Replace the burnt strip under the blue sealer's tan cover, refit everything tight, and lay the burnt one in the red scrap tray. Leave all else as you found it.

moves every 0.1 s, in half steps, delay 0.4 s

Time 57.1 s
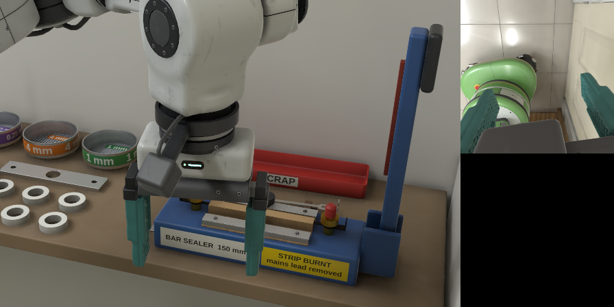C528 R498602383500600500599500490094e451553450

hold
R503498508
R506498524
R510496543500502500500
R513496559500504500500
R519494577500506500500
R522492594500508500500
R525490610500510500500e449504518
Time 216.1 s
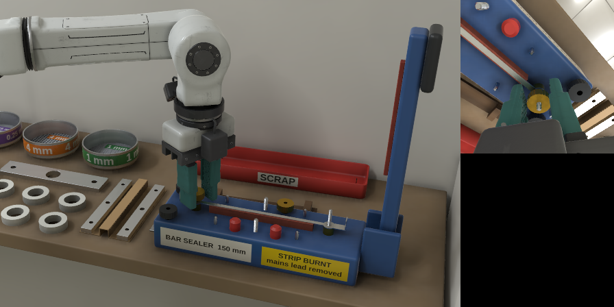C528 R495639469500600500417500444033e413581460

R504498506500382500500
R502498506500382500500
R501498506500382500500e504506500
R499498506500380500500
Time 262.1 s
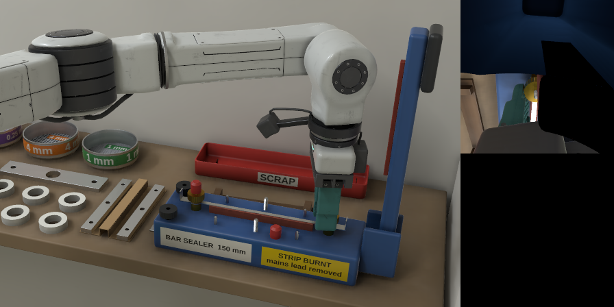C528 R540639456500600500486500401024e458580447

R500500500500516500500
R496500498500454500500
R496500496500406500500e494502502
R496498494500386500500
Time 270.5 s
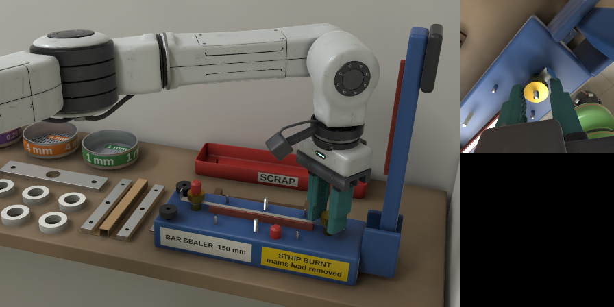C528 R541639455500600500558500419025e459581447

R503500508500618500500e504492498
R503500508500618500500e506494498
R504500506502610500510e506496498
R502500504502568500506
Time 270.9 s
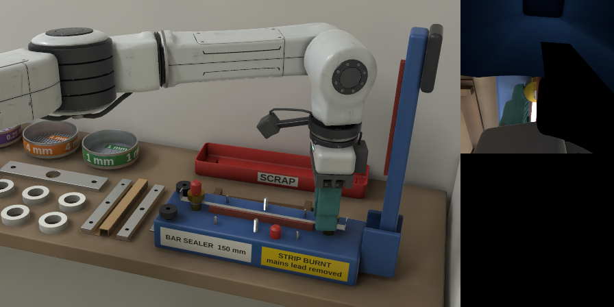C528 R541639456500600500486500401024e458580447

R500500502500516500500
R496500500500454500500
R496500496500406500500
R495498492500386500500e494498504
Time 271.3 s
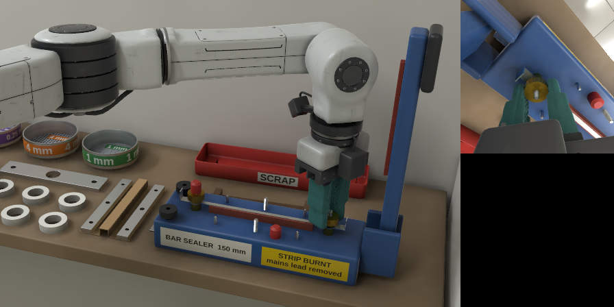C528 R541639458500600500417500445024e459579447

R497498492500382500500
R499498492500380500500
R501500492500380500500
R501500492500382500500e502504498
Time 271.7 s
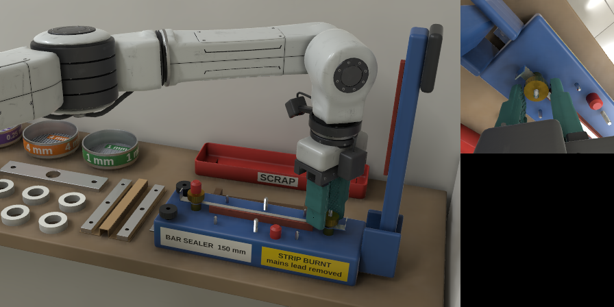C528 R541639458500600500432500426030e459580447

R501500492500390500489e504496500
R502498496500432500500e504496500
R502500498500486500500
R500498502500546500500
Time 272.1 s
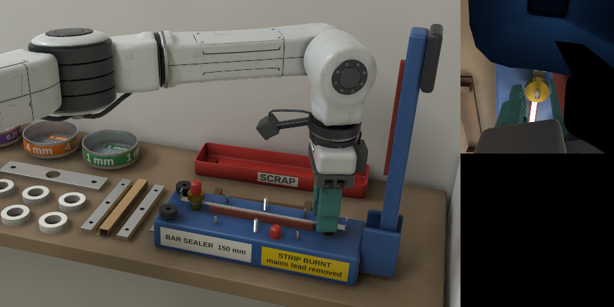C528 R541639456500600500513500401030e458580447

R496498504500594500500
R497500506500614500500
R499500508500618500500e500490502
R501500508500618500500
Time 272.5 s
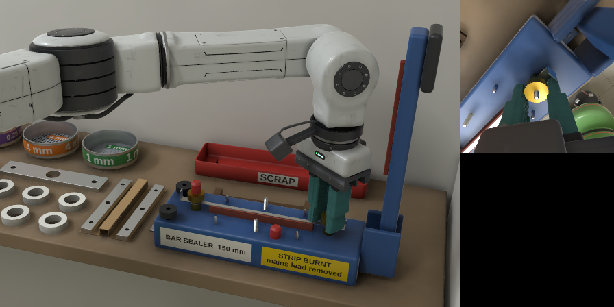C528 R541639455500600500558500419024e459580447

R501500508500620500500
R503500508500620500500
R505500508500610500500e508492495
R502500504502570500500e506494498
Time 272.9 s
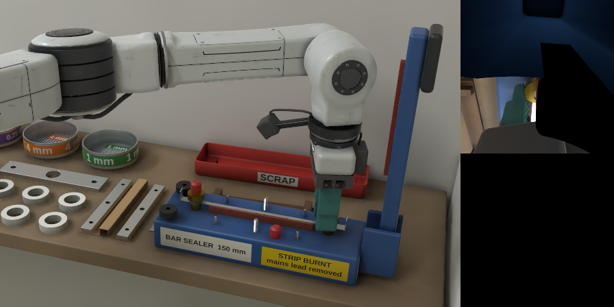C528 R541639456501600500487500401023e458580447

R500498504502526500500
hold
hold
R498500502500498500510
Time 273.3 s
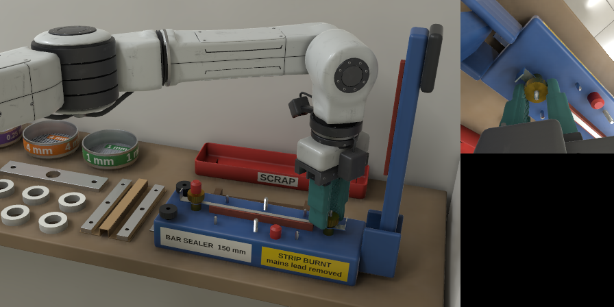C528 R541639458500600499417500445023e459579447

R498498502500488500507
R496498500500446500500
R494498499500404500500e494502504
R496500494500384500500
R497500492500382500500e498502502
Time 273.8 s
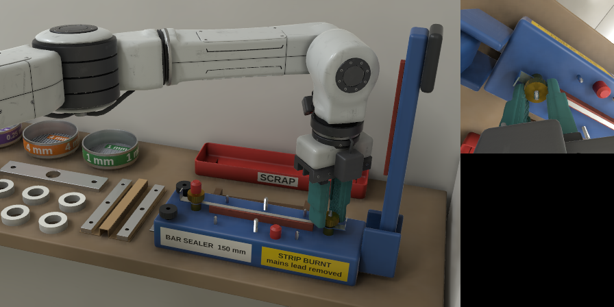C528 R542639458500600499411500455023e460579446

R499498492500382500500
R499498492500382500500
R501500490500382500500e504500500
R503500492500390500489
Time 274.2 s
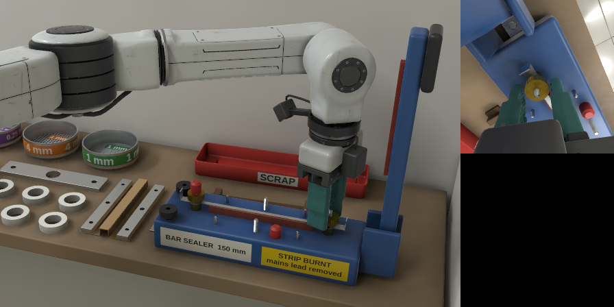C528 R541639457501600500450500413030e458580447

R504498496500432500500
R500498500498484500500
R498498502498546500500
R499498506500594500500
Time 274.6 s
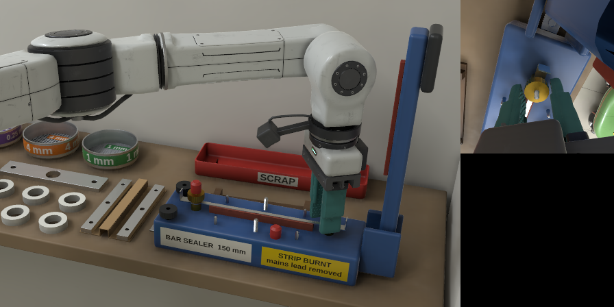C528 R541639456500600500533500406030e458580447

R499498508500614500500e498490502
R499498508500618500500e500488502
R501498508500618500500e500492500
R503498508500618500500e502494498
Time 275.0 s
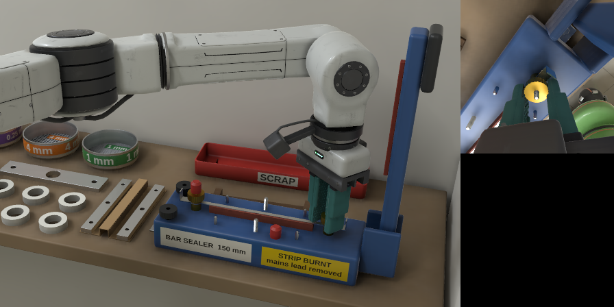C528 R541639455500600500548500412024e459581447

R505500508500618500500e504498496
R504500506500610500510e504498496
R502498504502568500506
R500498502502516500500
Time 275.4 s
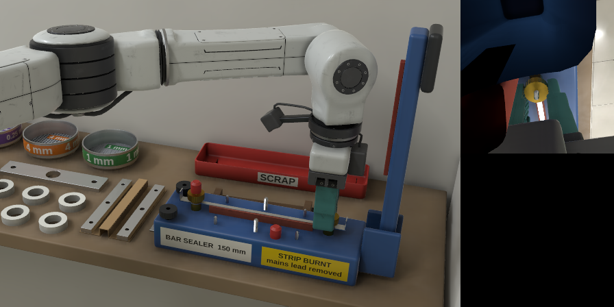C528 R541639457500600500465500406024e459579447

R498498500500454498500
R496500496500406498500
R496500494500386500500e494504502
R497500492500382500500
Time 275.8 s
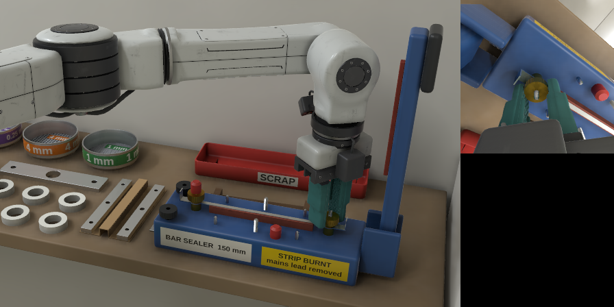C528 R541639458500600500412500452024e460579446

R499498492500382500500e498502500
R499500490498382500500
R501498490498382500500e502498500
R503500492500388500489
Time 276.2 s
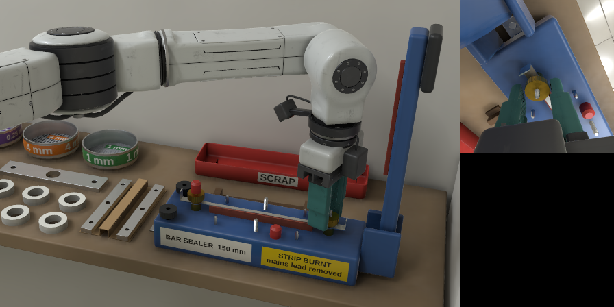C528 R541639457500600500450500414030e459580447

R502498496500430500500
R500500498500486500500
R498500504500548500500
R499500506500594500500
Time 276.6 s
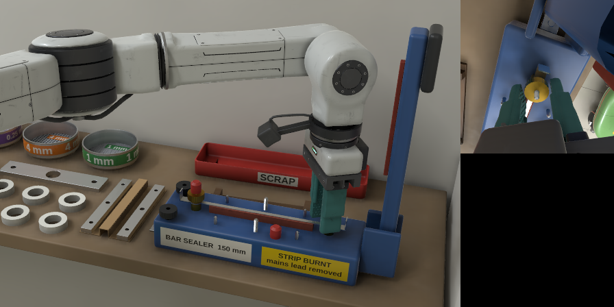C528 R541639456500600500533500406030e459580447

R499500508500614500500e498494500
R499500508500618500500e500488502
R501500508500620500500
R503500508500620500500
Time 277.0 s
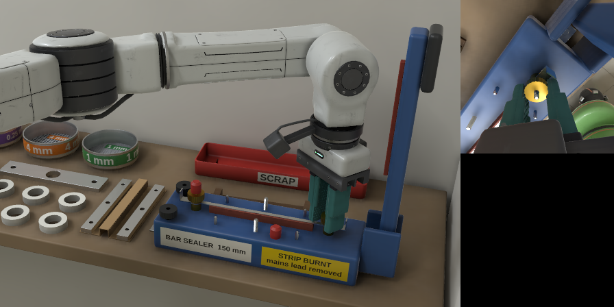C528 R541639455500600500548500412023e459580447

R503500508502618500500
R505500508502610500500e506496496
R502500506500570500500e504492498
R500500504500526500500
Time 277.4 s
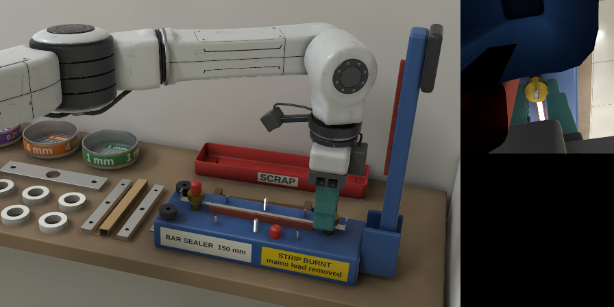C528 R541639457500600500465500406023e459579447

hold
R500500502502500500500
hold
hold
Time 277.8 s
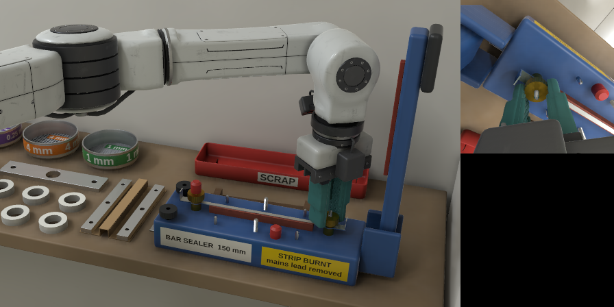C528 R542639458500600499412500453023e460579446

R498500502502496500510
R498500502502486500507
R496500500500448500500
R496500496500406500500
R496498494500386500500e494502502
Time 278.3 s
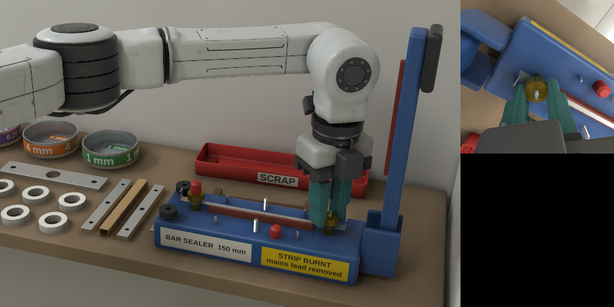C528 R542639458500600499411500455023e460578446

R497498492500382500500
R499498492500382500500
R501502492500380500500e502504500
R501498492500380500500e502500500
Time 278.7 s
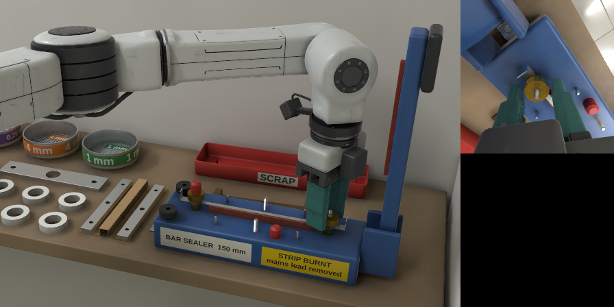C528 R541639457500600500441500420032e459580447

R501498492500390500489e502500500
R502500496500432500500
R500500500500486500500
R498500502500546500500
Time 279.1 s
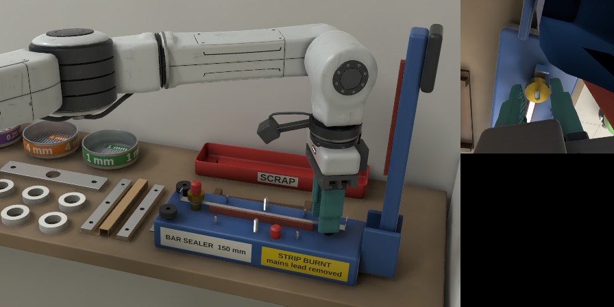C528 R541639456500600500523500403030e459580447

R497500506500594500500
R499500508500614500500e500492502
R499500508500618500500e502488502
R501500508502618500500
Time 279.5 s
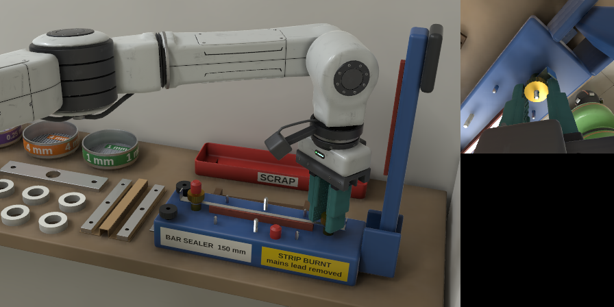C528 R541639455500600500555500416024e459580447

R503500508502618500500
R503500508502618500500
R505500508502612500510e506492498
R502500506502568500506
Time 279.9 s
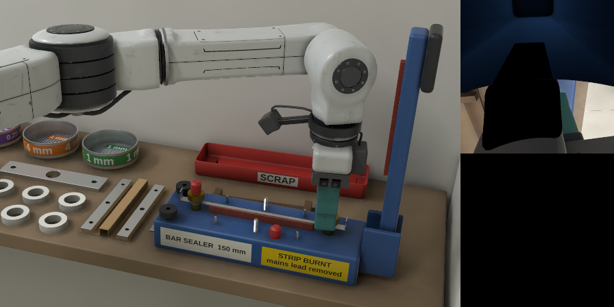C528 R541639457500600500476500403024e459579447

R500500504502514500500
R498500500500454500500
R496500494500408500500
R496500494500386500500
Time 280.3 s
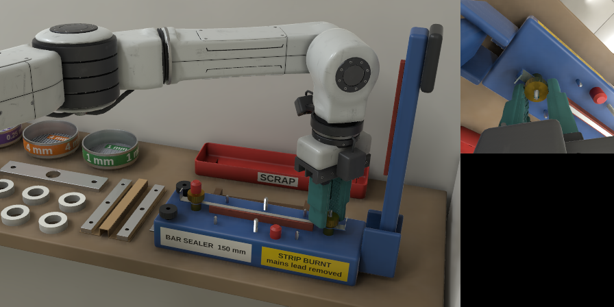C528 R542639458500600499413500450024e460579447

R498498494500380500500e496498502
R499498492500380500500
R499498492500382500500
R501500492500382500500
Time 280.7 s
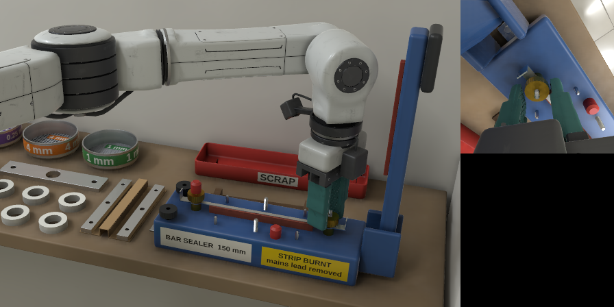C528 R541639458500600500440500420030e459579447

R503498492500390500489e504502498
R501500494500432500500e504496500
R500500498500484500500
R498500502500546500500
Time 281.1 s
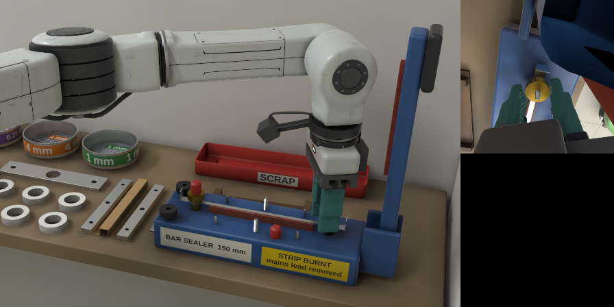C528 R541639456500600500523500403030e459580447

R499498506500594500500
R497500508500614500500
R499500508500618500500e500494500
R501500508500618500500e502488500
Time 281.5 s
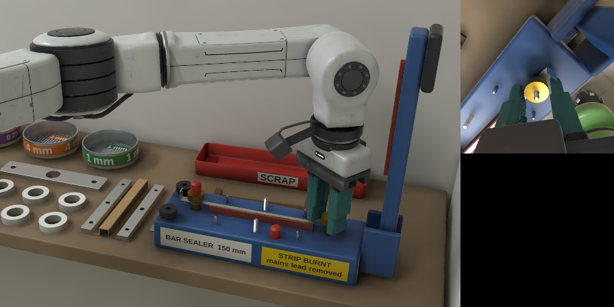C528 R541639455500600500555500416029e459580447

R503500508500618500500
R503500508500618500500
R505500508502612500500
R502500506502570500500
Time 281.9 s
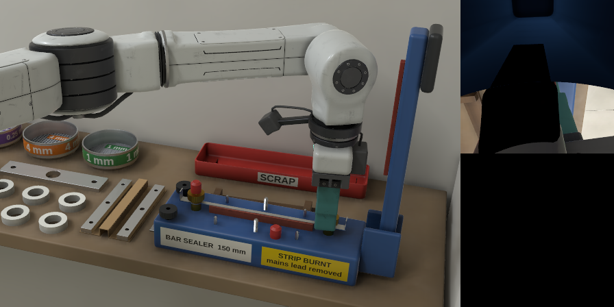C528 R541639457500600500476500403023e459580447

R500500504502526500500
R500500504
hold
hold
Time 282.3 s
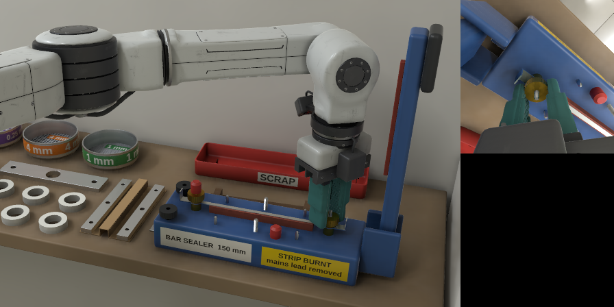C528 R542639458500600499413500451023e460579446

R500500500500500500500
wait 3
R500500502500496500510
R498500504500486500507
R496500502502448500500
R496500500502406500500
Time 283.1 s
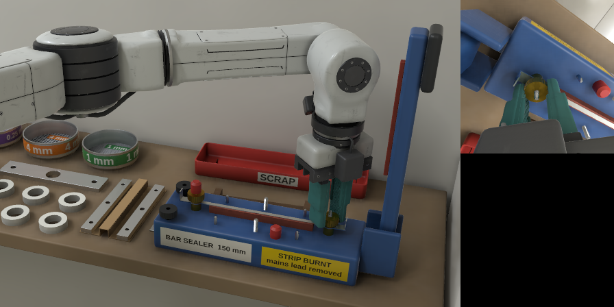C528 R542639458500600499410500456023e460579446

R496498494500384500500e494504502
R497498490500382500500
R499498492500382500500e498504500
R499500492500382500500e500502500
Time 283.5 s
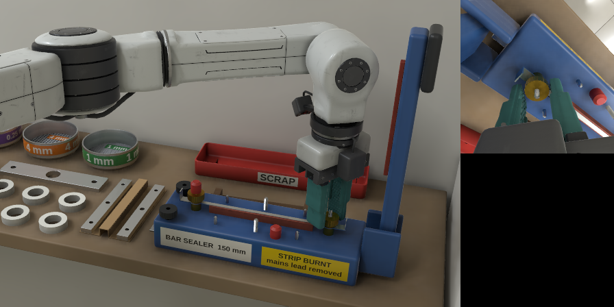C528 R541639458500600500425500434030e460580446

R501500492500380500500e500504498
R503498492500388500483e504502498
R503500494500432500500
R500498500500486500500
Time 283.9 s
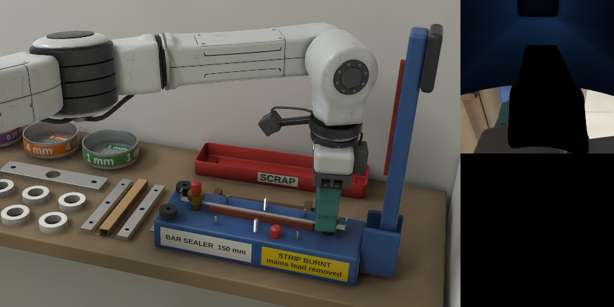C528 R541639457500600500501500400030e459581447

R498498504500548500500
R496500504500592500500
R497500506500614500500e496496502
R499500508500614500500
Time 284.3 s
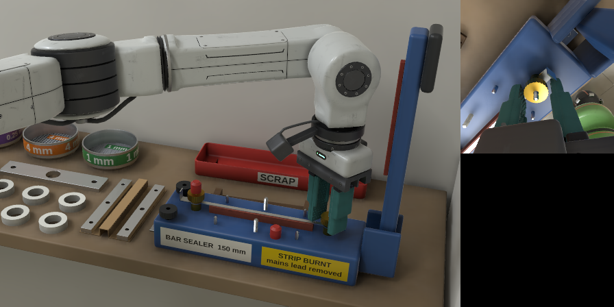C528 R541639455500600501559501420029e459581446

R499500506500590500500
R501500506500564500500
R500500504500550500500e502490502
R500500504500546500500
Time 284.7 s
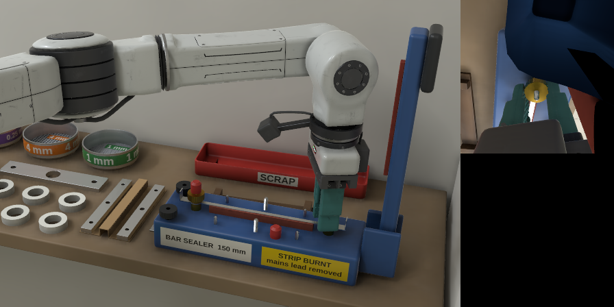C528 R541639456500600500498500400024e459581447

R501500506500546500500
R501500506500546500500
R501500506500546500500
R501500506500546500500
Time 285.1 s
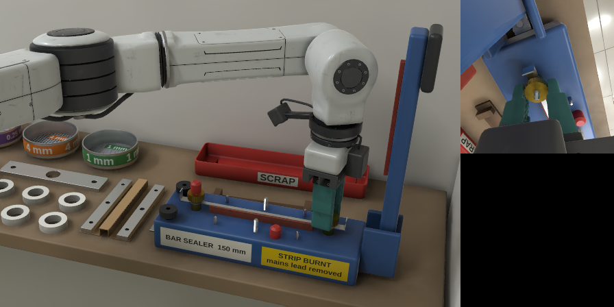C528 R541639457500600500452500412024e459580447

R501500506500548500500
R501500506502544500510
R501500506502526502506
R500500504502504502500
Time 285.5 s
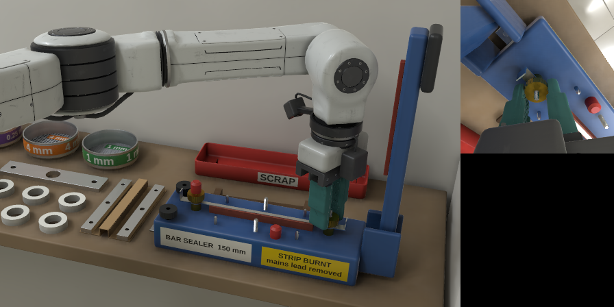C528 R541639457501600500425500434024e459580447

R498500504500484500500
R498498500500468500500
R498498498500462500500e496494502
R498500496500460500500
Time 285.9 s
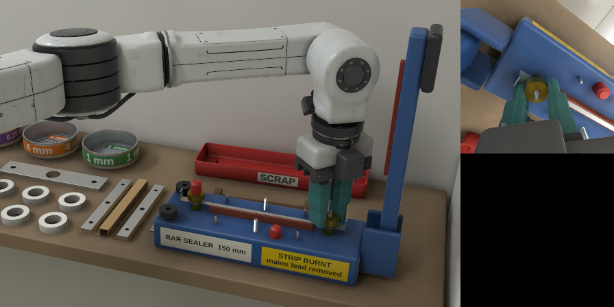C528 R542639458500600500411500454024e460580446

R498500498500460500500
R500498498500456500500
R498498496500428500500
R497500492500400500500
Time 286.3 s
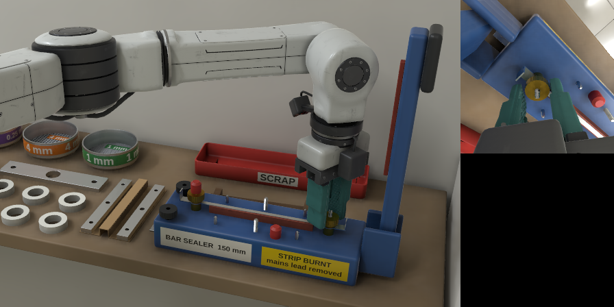C528 R541639458500600500424500435030e460580447

R497500492500386500500e498500502
R499498492500382500500
R501498492500380500500
R503500492500390500500
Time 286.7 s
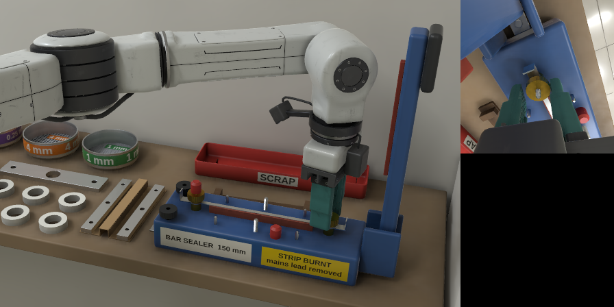C528 R541639457500600500460500408030e459580447

R504500496500430500500
hold
hold
R500498500500500500500
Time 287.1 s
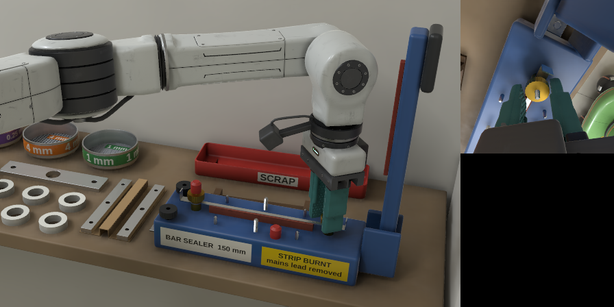C528 R541639456500600500543500410030e459581447

hold
R500498500500500500484
R498500500500504500500
R498500500500514500500
R498500500500530500500e498492502
R498498502500542500500
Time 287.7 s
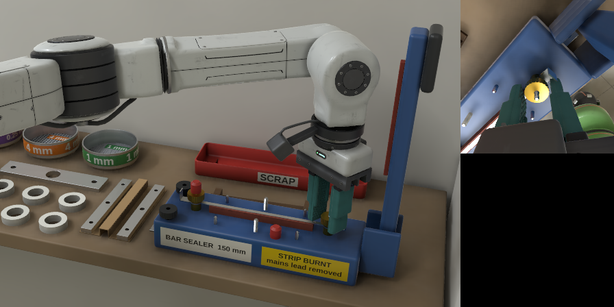C528 R541639455500600500561500421030e459582446

R498498502500548500500
R498498502500548500500
R498498504500548500500
R498498504500542500500
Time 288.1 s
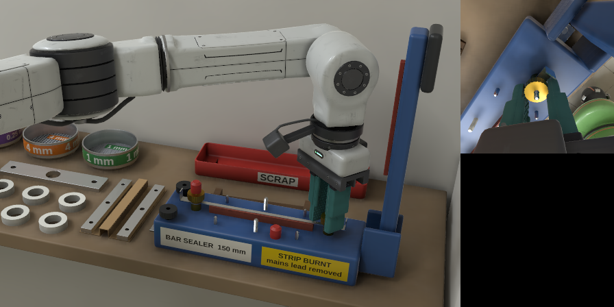C528 R541639455500600500548500412023e459582447

R500500498500488500500
hold
hold
hold
